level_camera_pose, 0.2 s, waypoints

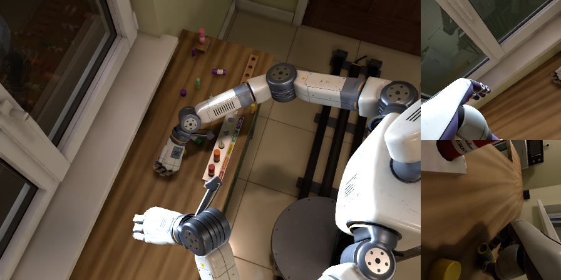R -162 1368 497, -58 82 0, -1 0 -100, 8, tips 15 29 125, 16 62 127, 6 43 74, -10 40 66, -22 39 60. L -97 972 204, 0 100 0, 94 0 -33, 96, tips 15 12 123, 21 -106 124, 4 -106 125, -13 -107 122, -28 -104 102. Base. Camera 2144, 1 92 40, 100 -1 0
R460842374442582500499500400008t500500500i500500500m500500500r500500500l500500500 L476743301500600500594500467096t500500500i500500500m500500500r500500500l500500500 B500500500

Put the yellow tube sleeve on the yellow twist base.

R460841374442582502497500400000t501519493i502484493m500500497r500500497l501500497
